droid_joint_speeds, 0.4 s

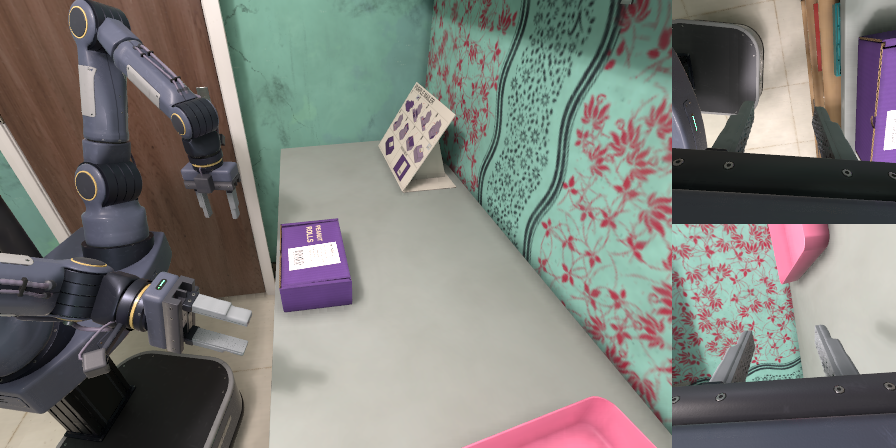R joints 29 25 43 130 25 -51 -139, 543 -185 1003, 96 0 -28, -28 0 -96, 60. L joints -12 8 5 118 -23 62 -61, 350 174 953, 0 1 -100, 100 0 0, 58. Torso joints 455. Base. Camera 737 -471 1402, -14 80 -58, 99 15 -4

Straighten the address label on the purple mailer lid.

done
